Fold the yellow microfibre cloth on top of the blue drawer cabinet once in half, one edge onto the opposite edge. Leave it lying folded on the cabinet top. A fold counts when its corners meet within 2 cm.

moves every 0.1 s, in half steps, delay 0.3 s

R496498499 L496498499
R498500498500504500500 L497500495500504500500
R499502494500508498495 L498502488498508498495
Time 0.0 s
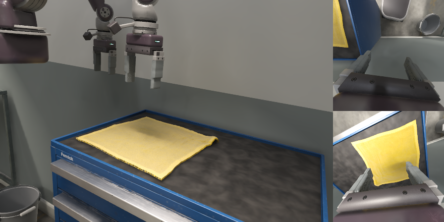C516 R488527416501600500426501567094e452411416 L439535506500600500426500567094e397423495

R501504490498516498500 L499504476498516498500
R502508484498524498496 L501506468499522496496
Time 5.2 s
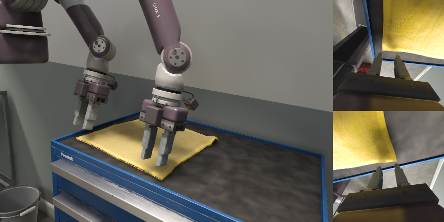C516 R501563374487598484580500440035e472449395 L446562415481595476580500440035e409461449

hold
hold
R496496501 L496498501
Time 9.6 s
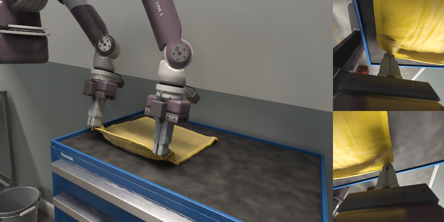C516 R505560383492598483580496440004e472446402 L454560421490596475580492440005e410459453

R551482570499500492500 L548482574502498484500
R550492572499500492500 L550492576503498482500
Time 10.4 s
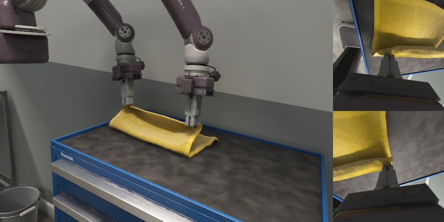C516 R525551410502598482579487440004e475447419 L474552448512596476577476441005e413454470

R517528525501500494500 L516528527501500490500
R508518513 L508518515501500494500
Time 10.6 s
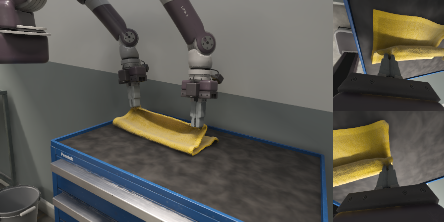C516 R530555417505598482579485440004e478452423 L479555456518595476575471441005e414459474

R501508504501500496500 L501508506501500496500
R498502502
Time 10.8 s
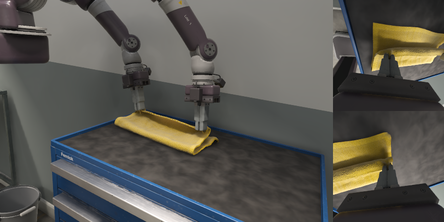C516 R534559422507598482578483440004e479457426 L483559461523595477574468441005e415463477

hold
hold
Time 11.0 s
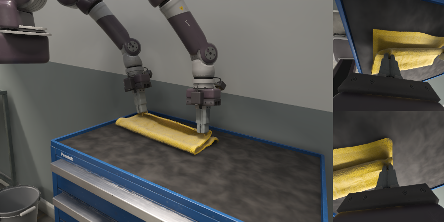C516 R536562425509598482578482440004e480460427 L485562464525594477573466440005e415465478

hold
hold
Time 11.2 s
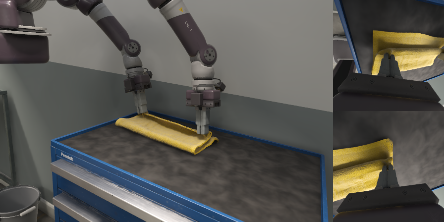C516 R536563425510598482578481440004e480460427 L485563465526594477572465440005e415466478

L496498497
hold
hold
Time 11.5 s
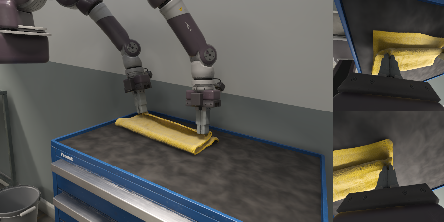C516 R536563425510598482578481440004e480460427 L485563465526594477572465440005e415466478

hold
R498502502 L497502504
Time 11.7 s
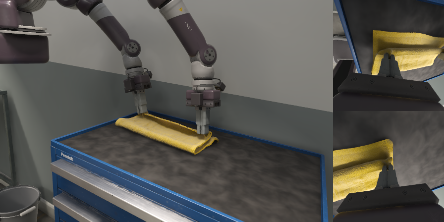C516 R537563425510598482578481440004e480460427 L485563464526594477572465440005e415466478

R499508504 L499508506
R503514508 L503514510
R504518513500498500500 L504518515498498498500
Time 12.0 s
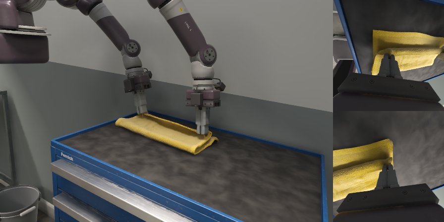C516 R536563425510598482578481440004e480460427 L485563464526594477572465440005e415466478

R504516513 L504518515
R503512510 L502514512
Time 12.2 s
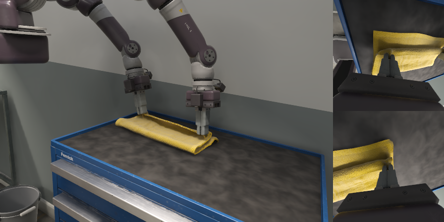C516 R537563426510598482578481440004e480461427 L485564465526594477572465440005e415467478

R499508506 L499508508
R500504502500500498516 L497504504500500500515
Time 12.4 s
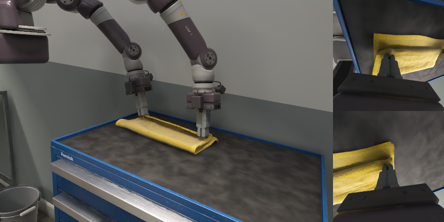C516 R537565426510598482578481440004e480464428 L486565466526594477572465440005e416469479

R503500496 L493500505
R505498493500500500522 L489498508500500500521
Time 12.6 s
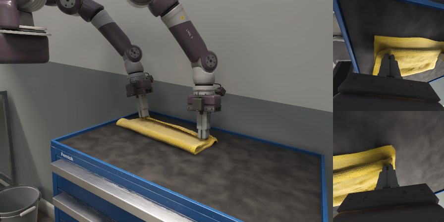C516 R538567428510598482578481440004e481466429 L487568468527593476573464441005e416472480

R509496491 L486496510
R509496491 L485496508
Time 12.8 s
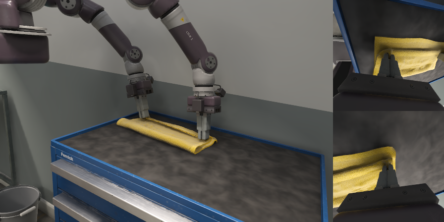C516 R538568429510598482578481440012e481467429 L487568468527593476573464441013e416473480

R505496495 L487494504
L492496503
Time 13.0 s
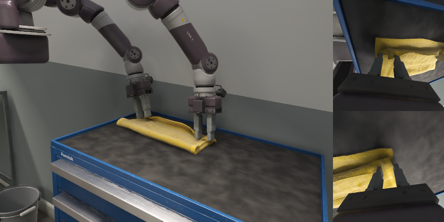C516 R539568428510598482578481440034e481467429 L487568469527593476573464441033e416472481

L496498501
hold
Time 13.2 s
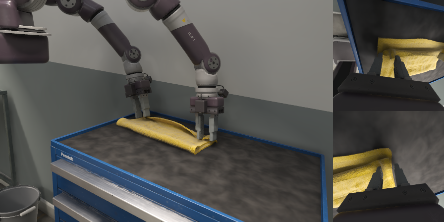C516 R541568427510598482578482440034e482468428 L485568470527593476573464441034e415471482

hold
R496492499 L496492499
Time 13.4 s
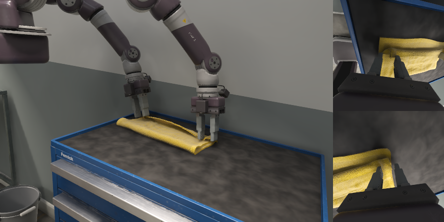C516 R541568427510598482578481440034e482468428 L485568470527593476573464441034e415470482

R496484499500500498505 L496484501502502498505
R496470501 L495472503
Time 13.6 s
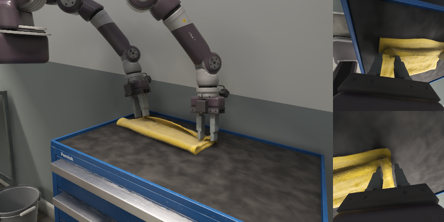C516 R541568427510598482578481440034e482468428 L485568470527593476573464441034e415470482

R495458503500500500537 L493460503500500500540
R495440505 L491440505
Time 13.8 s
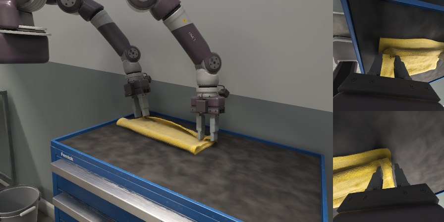C516 R541568427510598482578481440034e482468428 L485568470527593476573464441034e415470482

R495424505500500500512 L489424506500500500512
R495422505 L489422506
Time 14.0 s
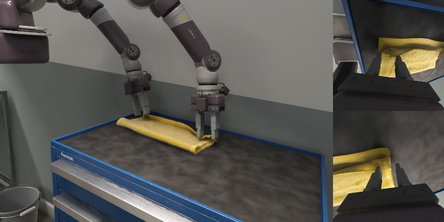C516 R541565427511598482578481440039e481465428 L485565471527593477572464440039e415467482

R493430503 L489432505
R496448501 L492450503
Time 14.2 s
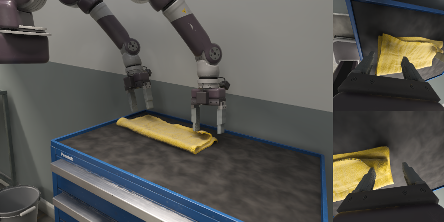C516 R541560427510598482578481441074e481461428 L484560471527593477572464441075e414462482

R498466502 L493466503
R498482502 L496482501
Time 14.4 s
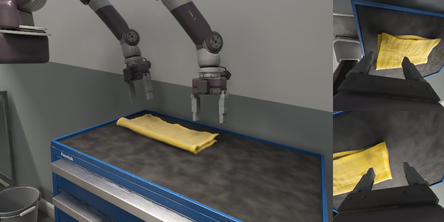C516 R540551428511598482578481441080e479454428 L483552472527593477572464441080e413455482

hold
R496496499
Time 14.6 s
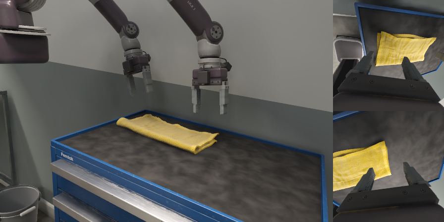C516 R540546428511598483578481441080e478450428 L483546472527593477572464441080e411451483

hold
R494500499500500500489 L496498499500500500489
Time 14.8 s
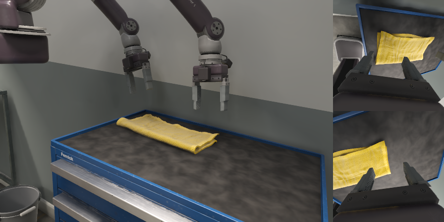C516 R540544428510598482578481441080e477449428 L482544472527593477572464441080e411449483

R494510497502500500500 L501510496502498500500
R490524497506500503473 L507524491506498501477
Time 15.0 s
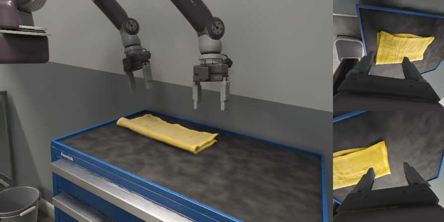C516 R540544428510598482578481441080e477449428 L483544472527593477572465441080e411449483

R487544494509498505500 L514542484510496503500
R485558494511498508470 L519554481514494504470
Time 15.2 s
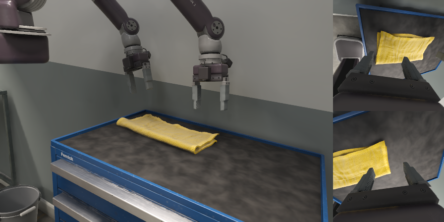C516 R540544428510598482578481441073e477449428 L482544472527594477572465441068e411449483

R485568494515498508500 L519566481518492505500
R484572496517498509497 L516572486520492505500
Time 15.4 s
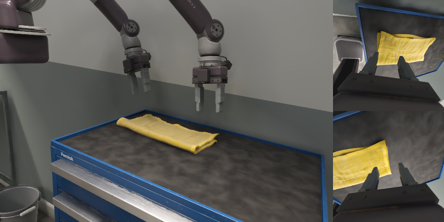C516 R539546428509598484578483440045e478450427 L483547472527594479573466441045e412452482

R484568498515496508500 L511566492518492503500
R488554500513498506500 L505554495514494502500
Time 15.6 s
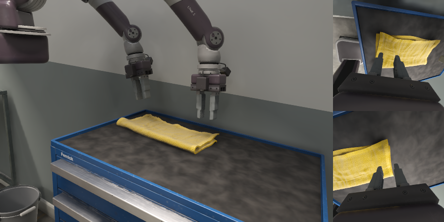C516 R538553427506599488579488440017e479454426 L486552470525595484575470441016e414458479

R492536501508498503500 L500538498508496501500
R494524499 L496524499
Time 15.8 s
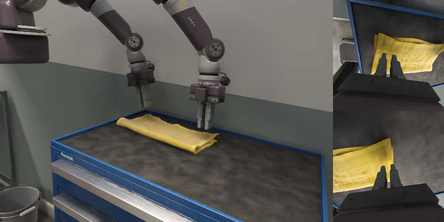C516 R537560427503600494580494441014e481460424 L488560468523597491577476441015e416466476

R496510499 L496510499
L496502499
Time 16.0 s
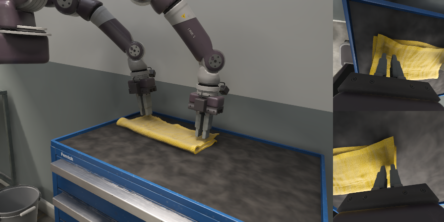C516 R536567427501600499581499441014e482465422 L489566467522598496579480442015e417474473

hold
hold
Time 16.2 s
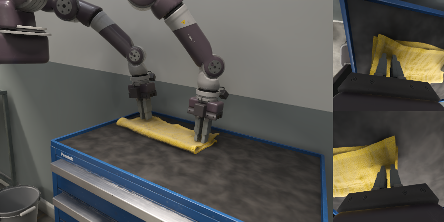C516 R536570427500600500581500442014e483468422 L489569467521598498579481442015e417477473

hold
R496500499 L496500501
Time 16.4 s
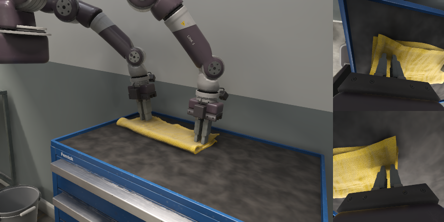C516 R536570427500600500581500442014e483468422 L489570467522598498579481442015e417478473

L496502501
L496502499
R496500499 L498502500
